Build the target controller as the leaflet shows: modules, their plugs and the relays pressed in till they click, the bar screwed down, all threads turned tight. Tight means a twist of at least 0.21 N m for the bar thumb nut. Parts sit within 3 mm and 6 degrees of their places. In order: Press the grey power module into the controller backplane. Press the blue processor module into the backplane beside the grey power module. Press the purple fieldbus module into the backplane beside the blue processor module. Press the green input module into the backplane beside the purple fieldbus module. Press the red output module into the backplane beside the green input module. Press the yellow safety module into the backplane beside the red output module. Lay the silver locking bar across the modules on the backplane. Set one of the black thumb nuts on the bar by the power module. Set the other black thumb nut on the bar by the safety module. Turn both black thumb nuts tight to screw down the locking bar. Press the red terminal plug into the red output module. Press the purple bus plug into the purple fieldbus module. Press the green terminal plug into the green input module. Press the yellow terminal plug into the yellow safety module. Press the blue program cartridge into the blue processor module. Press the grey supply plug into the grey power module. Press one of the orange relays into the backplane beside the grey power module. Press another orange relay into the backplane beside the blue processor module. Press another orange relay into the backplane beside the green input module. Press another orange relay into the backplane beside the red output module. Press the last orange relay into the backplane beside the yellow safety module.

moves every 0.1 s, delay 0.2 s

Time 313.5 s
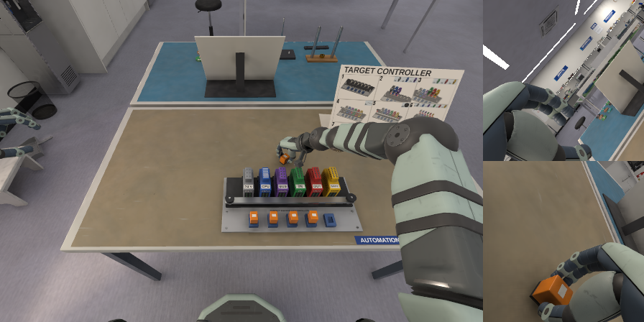C553 R540662375500600500436500577022t512521604i520555605m505556605r492534555e571566306 L395580323522577560474564428034t513484604i520437605m505437605r492466555e404515248 E500553

Rt500499500i500499500m500496500
Rt501500500i500499499m501500500
Rt501507499i499496499m500498499
R501498499t501515497i499493498m500496498r500500498
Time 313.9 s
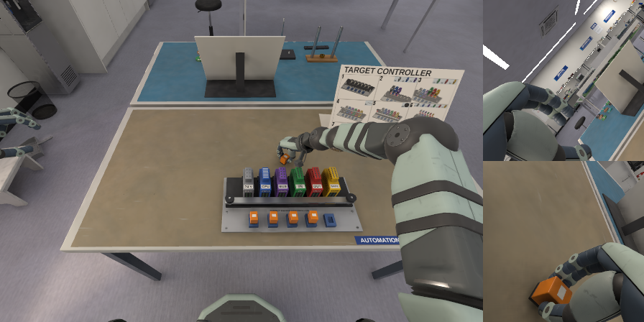C553 R540662375500600500436500577020t512520604i520553605m505553605r492534555e571566306 L395580323522577560474564428034t513484604i520437605m505437605r492466555e404515248 E500553

R501486499t501518495i498491498m499493497
R501472499i498491497r500500497
R501457499501499500500t502517495i498490497m500491497
R501449497501497500500r500500498
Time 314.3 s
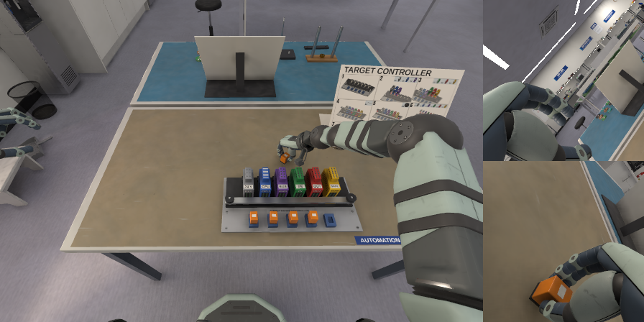C553 R540655375500600500436500576017t512523604i520552606m505553605r492534553e571562305 L395580323522577560474564428034t513484604i520437605m505437605r492466555e404515248 E500553

R503446492501494501500r500500498
R507449485500492501500e515465482
R514460472501490501500r500500498
R520473460501488502500
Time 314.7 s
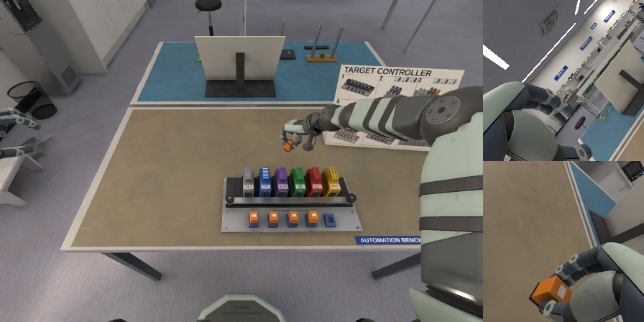C553 R541636372499600501430499572017t512523604i520552606m506553605r492534551e576546300 L395580323522577560474564428034t513484604i520437605m505437605r492466555e404515248 E500553

R524487452501485502500r500500498
R525495449501483503500
R525500448502482503500
R525501449501481503500r500501499
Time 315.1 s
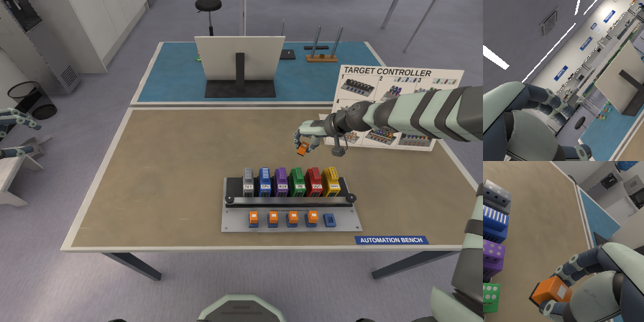C553 R551629352495600503416494553017t512523604i520552606m506553605r492534548e587537289 L395580324522577560474564428034t513484604i520437605m505437605r492466555e404515249 E500553

R525500449501481503500
R524500449501481503500
R524503449501483503500
R524509451500484503500r499501499e517501482
